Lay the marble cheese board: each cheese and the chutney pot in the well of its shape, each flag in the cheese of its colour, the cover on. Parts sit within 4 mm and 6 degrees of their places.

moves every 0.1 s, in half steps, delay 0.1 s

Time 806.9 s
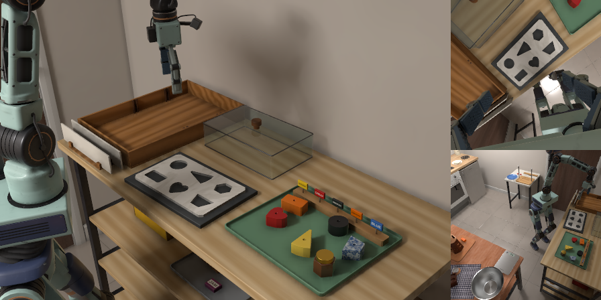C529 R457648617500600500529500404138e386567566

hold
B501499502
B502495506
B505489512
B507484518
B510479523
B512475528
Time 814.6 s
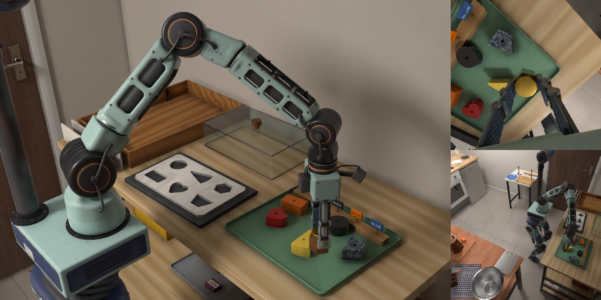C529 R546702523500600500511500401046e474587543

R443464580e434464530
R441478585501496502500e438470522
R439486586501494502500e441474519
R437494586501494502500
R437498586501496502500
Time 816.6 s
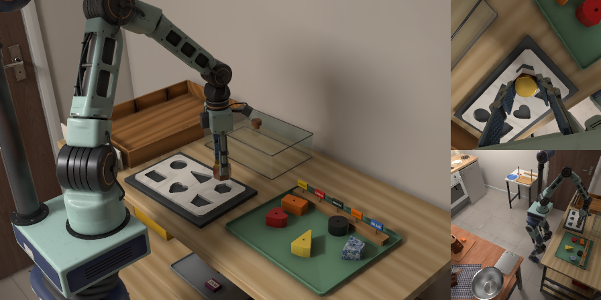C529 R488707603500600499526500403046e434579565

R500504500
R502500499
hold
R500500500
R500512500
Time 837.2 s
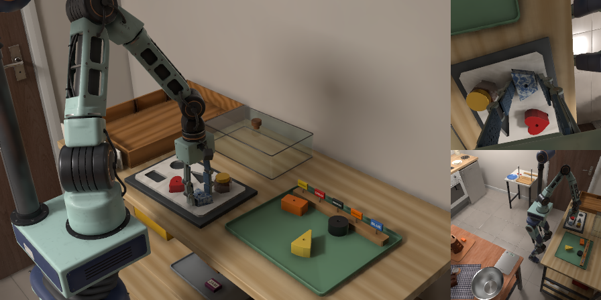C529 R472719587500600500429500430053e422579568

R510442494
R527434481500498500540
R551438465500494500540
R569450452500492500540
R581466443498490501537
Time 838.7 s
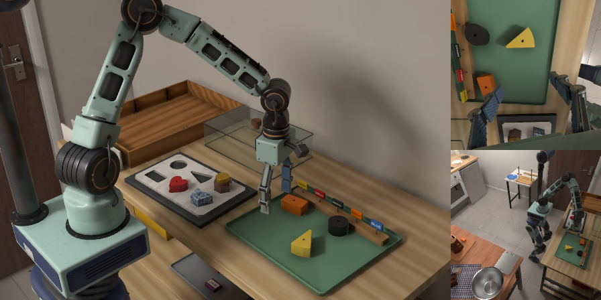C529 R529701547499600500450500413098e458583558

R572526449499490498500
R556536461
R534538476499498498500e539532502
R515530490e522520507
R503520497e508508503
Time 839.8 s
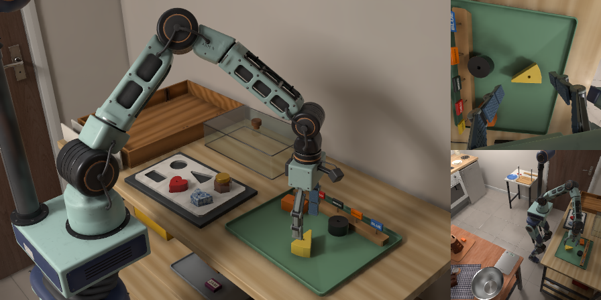C529 R543711538500600500454500411098e472593557

R500538500
R502542499
R500538500
R500530500
R500522500
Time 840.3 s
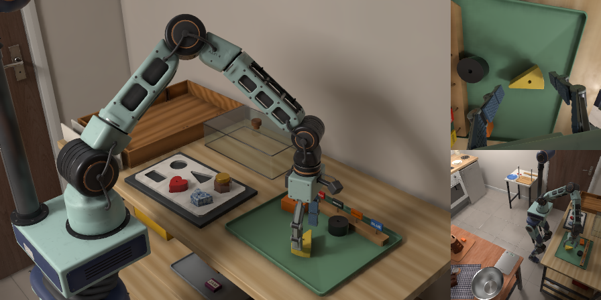C529 R542721538500600500454499411098e477597558

R500518500502500499475
hold
hold
R500498500
hold
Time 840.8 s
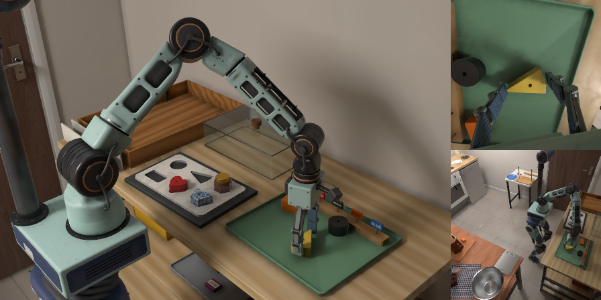C529 R542724538500600500454500411078e478598557

hold
hold
R500500500500500500497
R500500500500500500497
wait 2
R500486500
R498468501
R495448504
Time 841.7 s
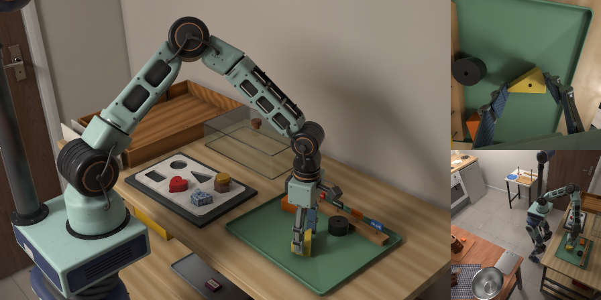C529 R542722538500600500454500411075e477597557

R491436510
R477430528498496501500
R462430545498490501500e436458512
R448444561500480500500e431460509
R441460570500470500500
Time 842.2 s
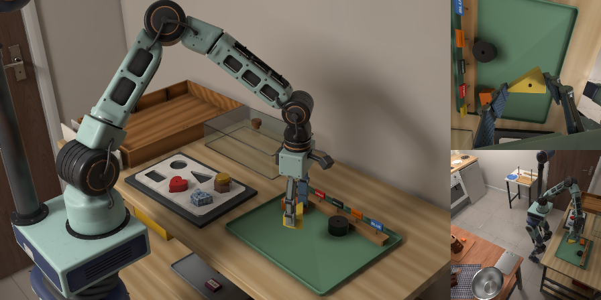C529 R536704546500600500459500409075e465588558

R437474571501466502500
R436484574501466502500
R437492576500464500500
R435496576498464501500
R434500575499464503500
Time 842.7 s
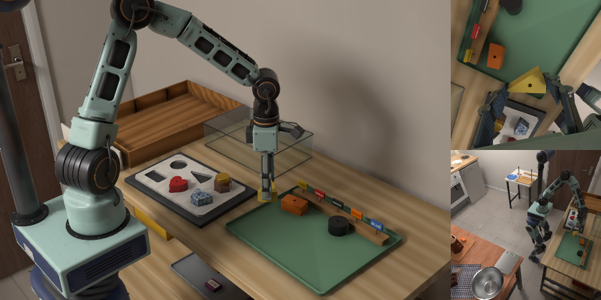C529 R517699568501600500494500400075e446578557

R437500576501464502500
R436500574501466502500
R435498576501466502500e466492507
R433500577501464502500e467496508
R434500575500464500500e471498507
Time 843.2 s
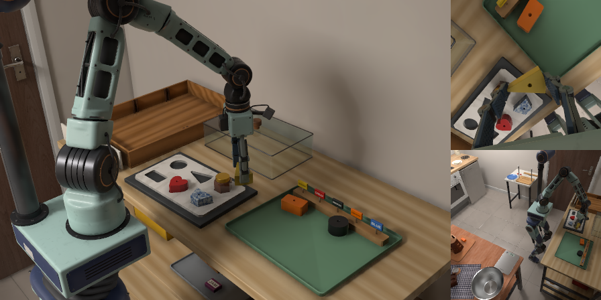C529 R499699588500600500528500404075e436576558

R436502574500464500500e473498508
R435502576503464501500e477502513
R433506577503464501500e480506516
R434510575501466502500
R436516574500468500500
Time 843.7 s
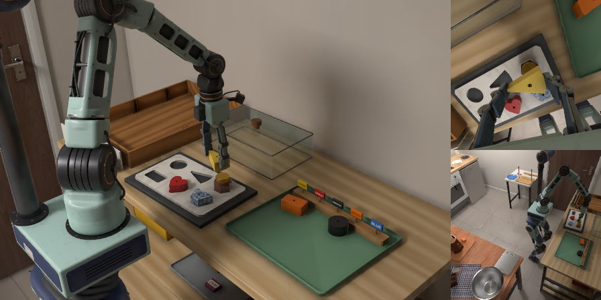C529 R481700609500600500558500419075e430577562

R441524570500472500500
R452534555501480502500
R467540536501490502500
R486534518
R496524506
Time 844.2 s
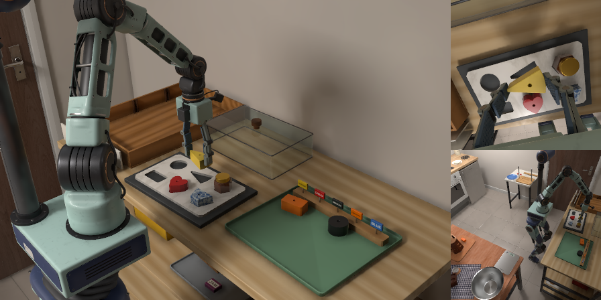C529 R470708621500600499570500429075e427581570

R500512500
R500504500502500499500
hold
hold
R502512499
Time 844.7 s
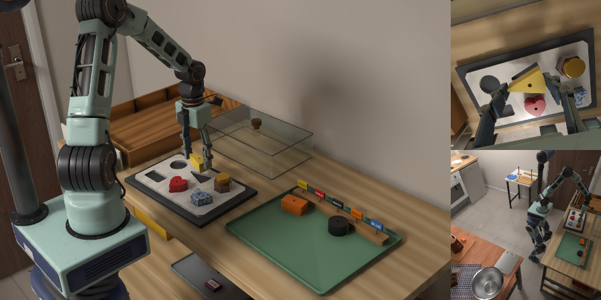C529 R470711622500600500570500429075e428582571

R502524499
R500532500
R500532500
R500528500
R500520500
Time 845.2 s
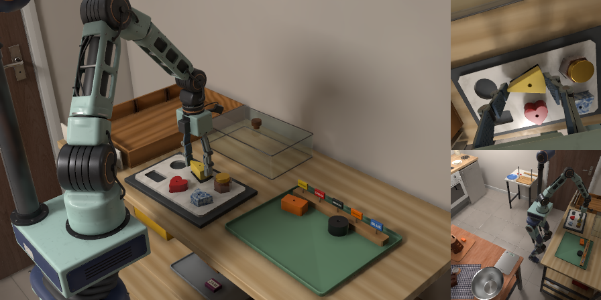C529 R470718621500600500570500429075e429585575

R500514500
R500510500
R500506500
hold
hold
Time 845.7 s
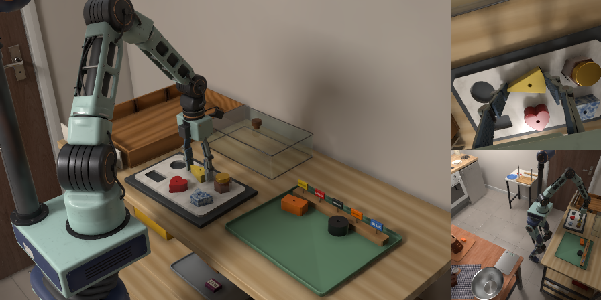C529 R470721622500600500570500429075e430587577

R500500500500500500512
hold
hold
hold
R500498500
R500486500
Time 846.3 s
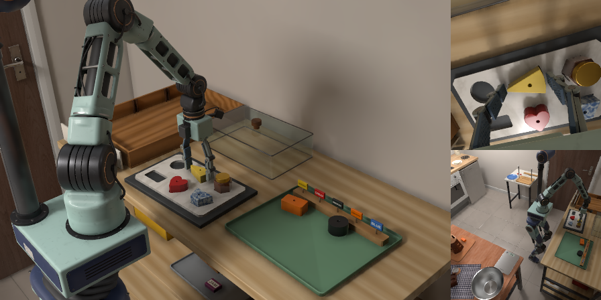C529 R470721622500600500570500429087e430587577

R502470499
R505450496
R513436491500500500488
R535436474
R559442458e512478463
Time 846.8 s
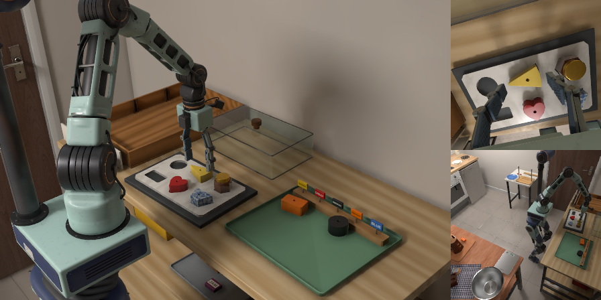C529 R472709620500600500570500429079e429580568

R574458448498498501500e522486472
R582470445498496501500e530492478
R583484442500496500500e535496484
R584490440500496500500
R584496440
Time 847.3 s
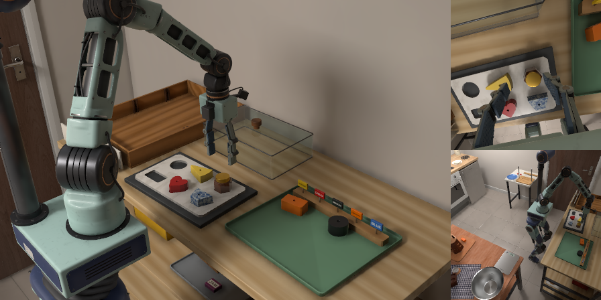C529 R493700605500600501572500431075e438578562

R584500440499498498500
R583500442499496498500
R583500442
R584500440500496500500
R584500440
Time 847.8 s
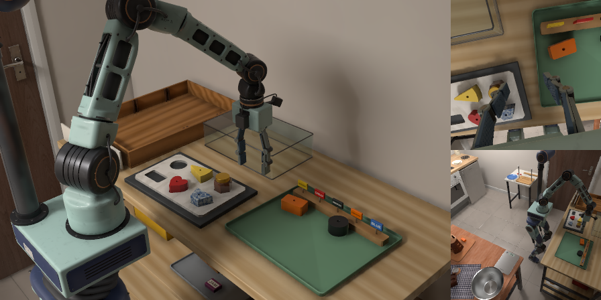C529 R514700591500600500574500432075e448580561

R586500439499496498500
R586500439e551526498
R585502442499498498500
R585502442499496498500
R584506440
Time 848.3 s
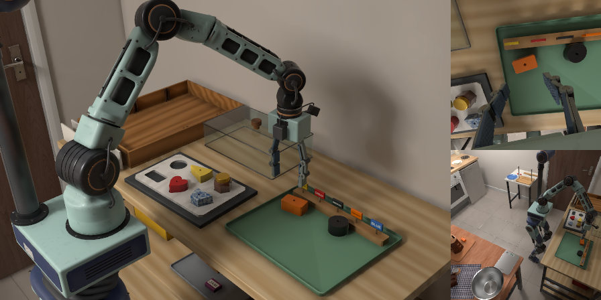C529 R537700574500600500576500435075e463587559

R582510441500496500500
R581516443
R578522446499498498500
R561530457
R544536468
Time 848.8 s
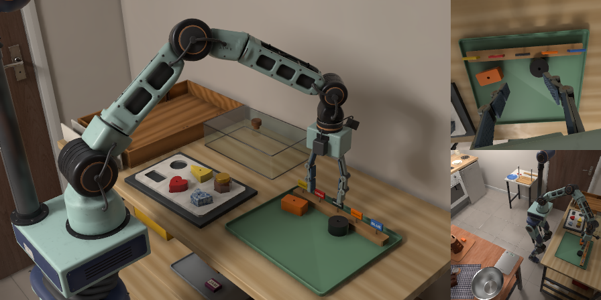C529 R560703559499600500578501437075e480598553

R524534484
R509526495
R500512500
hold
hold
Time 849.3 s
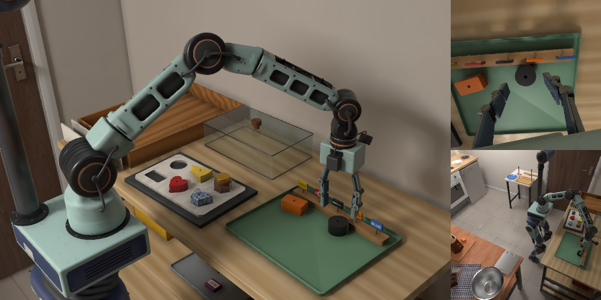C529 R566711554500600500578500437075e486604551

hold
R500512500
R500524500
R501536502
R501542502
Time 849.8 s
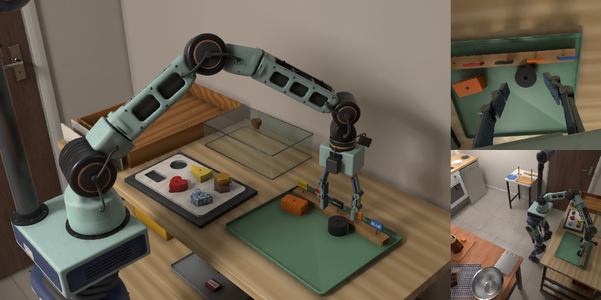C529 R566714554500600500578500437075e487606552

R502540499
R500530500e508518510
R500522500
R500516500500500500475
hold
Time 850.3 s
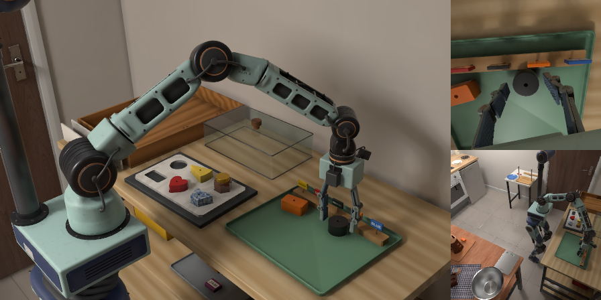C529 R566723554500600500578500437075e490610553

hold
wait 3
R500500500500500500497
hold
hold
R500484500
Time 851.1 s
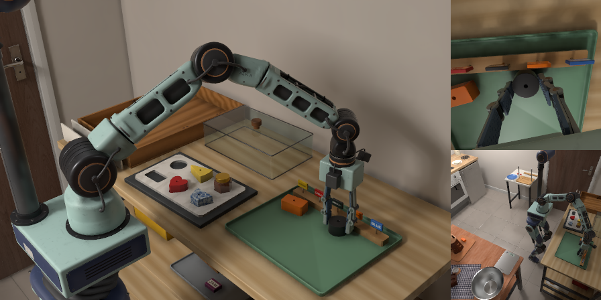C529 R566723554500600500578500437053e490610553

R498468501
R495446504
R487432511
R467424526
R447428540
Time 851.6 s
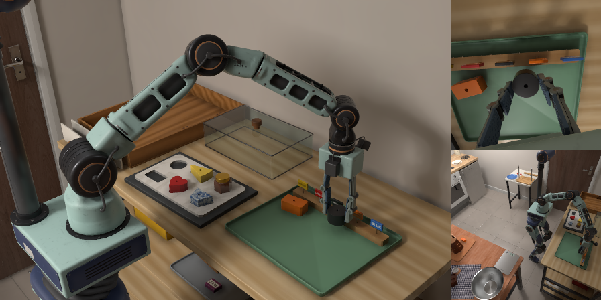C529 R565713555500600500578500437053e486604553

R430444553500502500500
R423464557
R419478561501502502500
R417486562499504503500
R415492563e438472524
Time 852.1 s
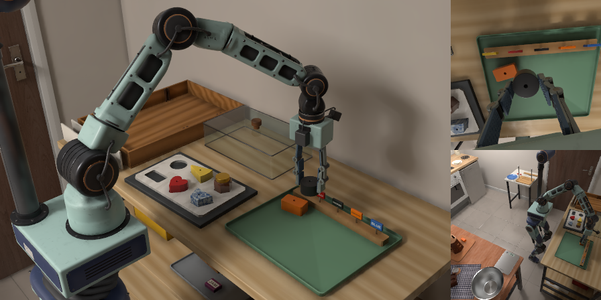C529 R546700569501600500577500436053e469590556

R417498564500502500500
R417500564
R416500565501502502500
R416498565501504502500
R416500565
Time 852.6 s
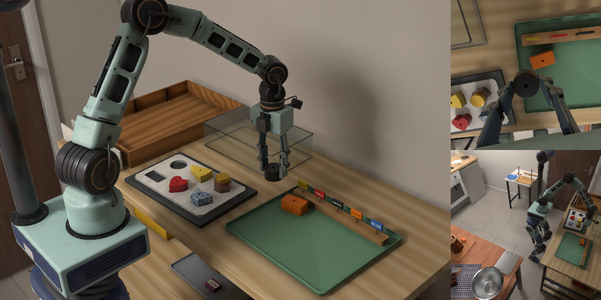C529 R521699588500600500575500434053e450581561

R413500563501502502500
R417500562501502502500
R416498565501502502500
R416498565500504500500e453496516
R414500565
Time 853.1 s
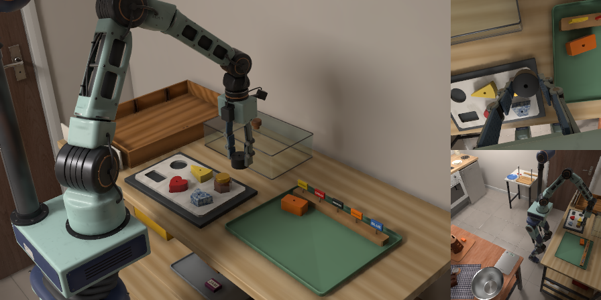C529 R497699606500600500574500432053e437579564

R416500565501502502500
R416500565501502502500
R413502563
R413506563500502500500
R417510564501504502500
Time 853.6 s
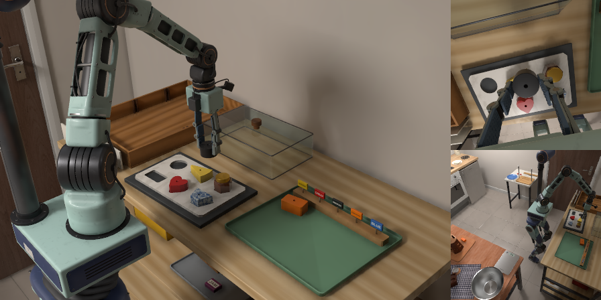C529 R476699621500600500572500431053e429579567

R417516564
R422522558
R438532545
R456540532e475526531
R479536519e484520525
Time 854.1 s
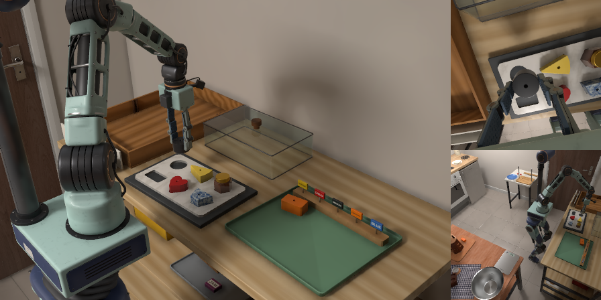C529 R454705638500600500571500429053e419585576

R492526507e497512514
R500514500500502500500e502504506
hold
R500498500502500499500
hold
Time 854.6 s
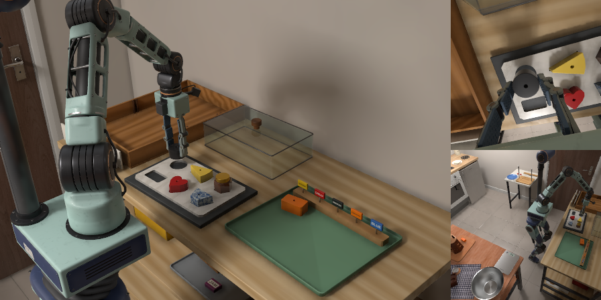C529 R452711639500600500570500429053e419587578

hold
R500512500
R500526500
R502534499
R500534500
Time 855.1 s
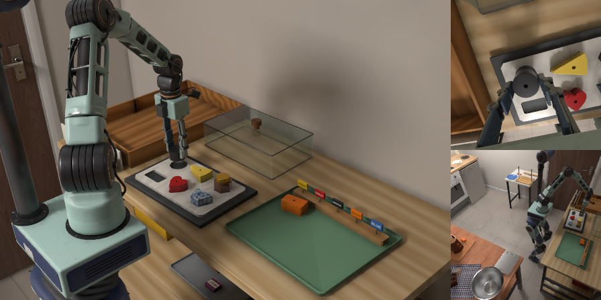C529 R452713639500600500570500429053e419588579

R500526500
R500518500
R500514500
R500510500
R500506500
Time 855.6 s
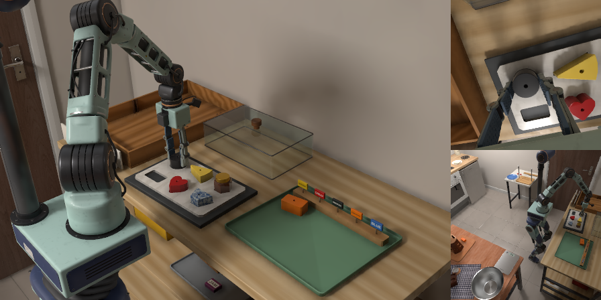C529 R452720639500600500570500429053e420591583

hold
hold
hold
R500500500500500500512
hold
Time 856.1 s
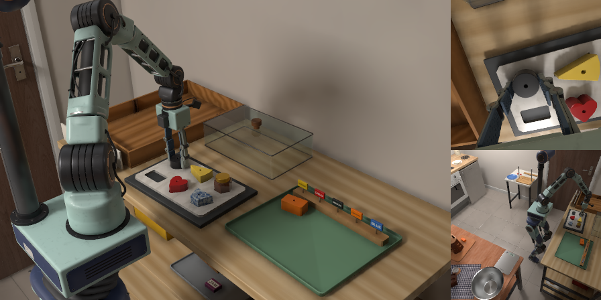C529 R452721639500600500570500429054e420591583

hold
hold
R500492500
R500478500
R504460499
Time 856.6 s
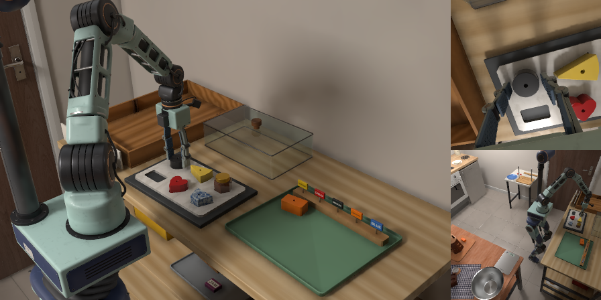C529 R452719639500600500570500429065e420590582

R509442495
R526436484500500500525
R547438467
R567450453498498501500
R578466446498496501500
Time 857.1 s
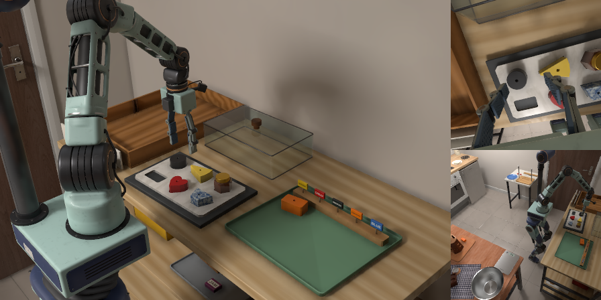C529 R460704634500600501571501429085e422584574

R583480442498496501500
R587488441500496500500
R586494439499496498500e531496486
R585496442499496498500e531500490
R585498442497496499500
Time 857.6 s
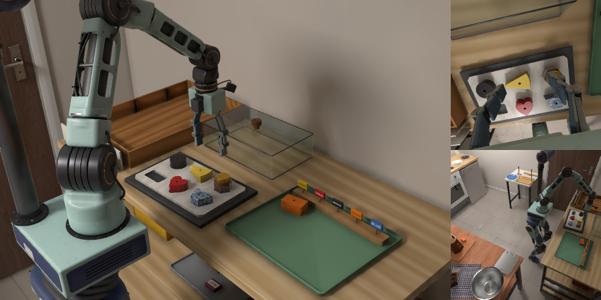C529 R483700619500600500573500432090e431580567

R585500442498496501500
R587502441500496500500
R585500442499496498500
R585500442499496498500
R585502442500496500500
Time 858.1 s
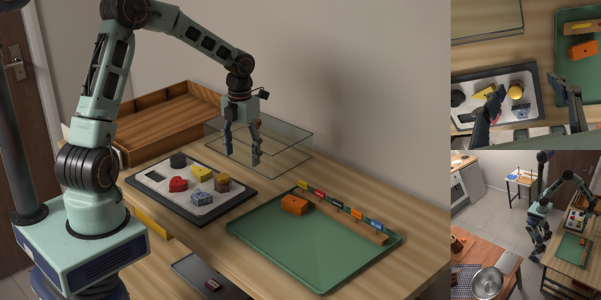C529 R506700603500600500576500435090e443581564

R585504442500496500500
R585506442499496498500e546520497
R581512443499496498500e547524499
R581518443499496498500e554526496
R571526451
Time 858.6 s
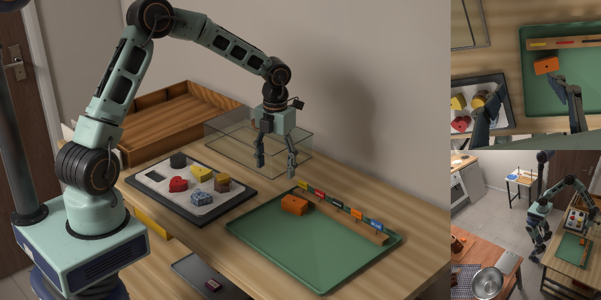C529 R531702585499600500579500439090e460587562

R553536465499498498500
R534536476
R515528490
R503518497
R500508500
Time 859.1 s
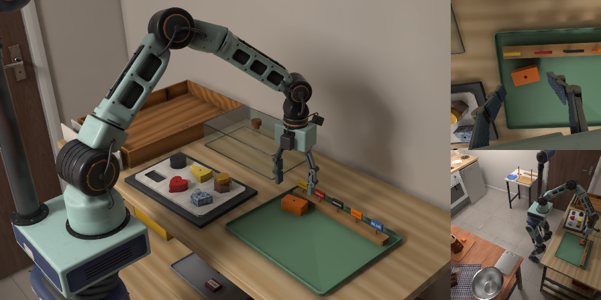C529 R539710580500600500580500439090e467592562

hold
hold
R498512501
R498524501
R499538498
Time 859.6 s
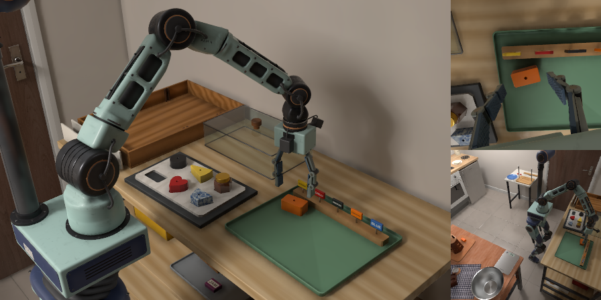C529 R539712580500600500580500439090e468593563

R499544498
R500538500
R500530500
R500522500
R500516500500500500475
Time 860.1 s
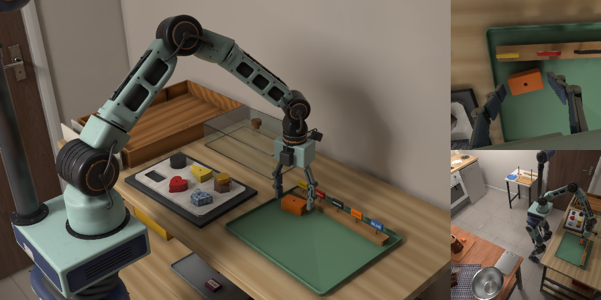C529 R539722579500600500579500439090e472597565

hold
hold
hold
hold
R500486500
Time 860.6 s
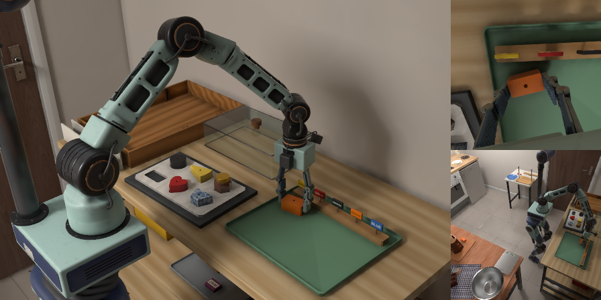C529 R539723580500600500579500439067e472598565

R500470500500500500497
R494450502
R488434507
R467428515e452460493
R445430523500502500500e440454493
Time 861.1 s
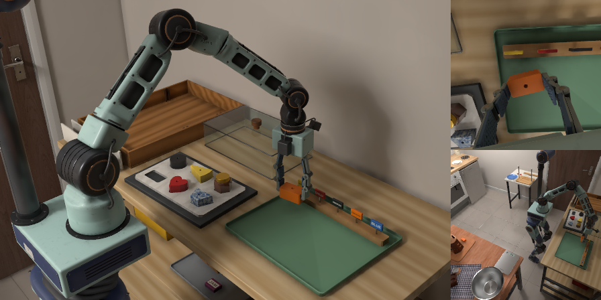C529 R536709581500600500579500439067e465591563

R426446531e435454493
R417460534501504502500e435460493
R410476539501504502500
R408484540500504500500
R406492540
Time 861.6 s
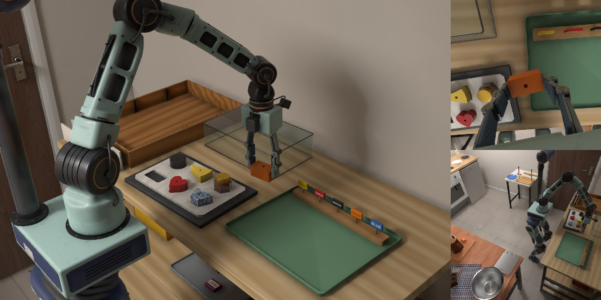C529 R513699591501600500577499437067e447580560

R406496540499504503500
R406498540499504503500
R406500540501504502500
R406500540501504502500
R404500541501504502500
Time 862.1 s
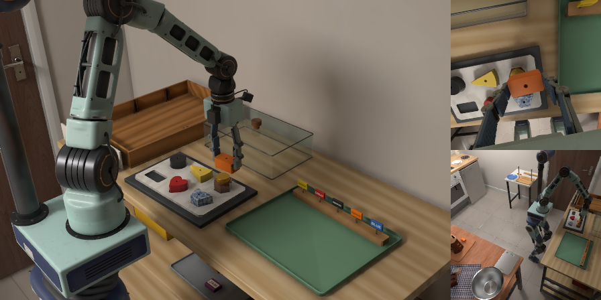C529 R487699601500600500575500434067e434575557

R406498540500504500500
R406498538500504500500
R406500540501504502500
R406504540
R408506540501502502500e462502508
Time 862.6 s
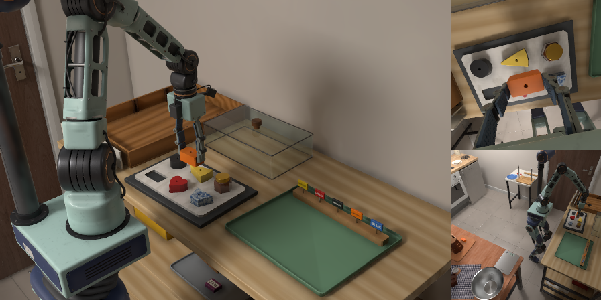C529 R462699612500600500573500431067e424573556

R407510538501504502500
R410516539500504500500
R416524537500502500500
R435532527501502502500
R456538519
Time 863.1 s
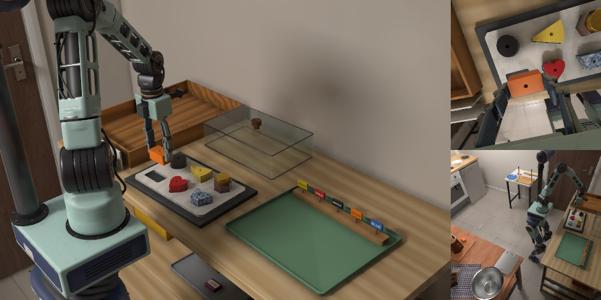C529 R439705622500600500571499429067e415576561

R478534510
R493524503
R499512498
hold
hold
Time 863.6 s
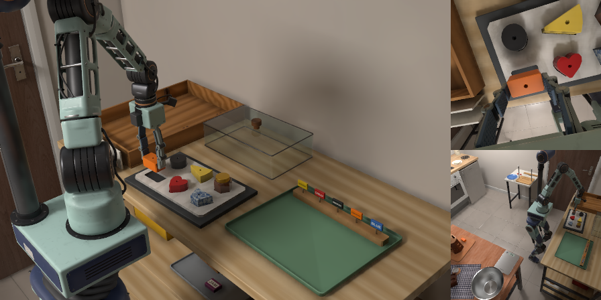C529 R436711623500600500571500429067e414578565

hold
R500512500
R500526500
R501534502
R501532502
R502526499
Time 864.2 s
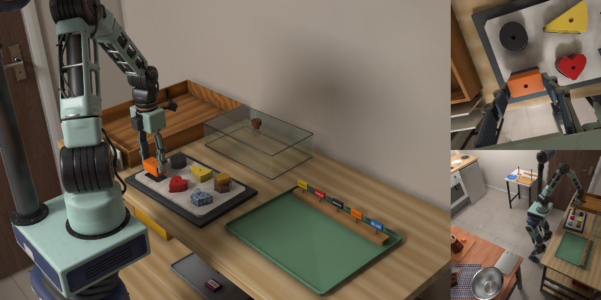C529 R436715623500600500571500429067e414580569

R502518499
R500514500
R498512501
hold
hold
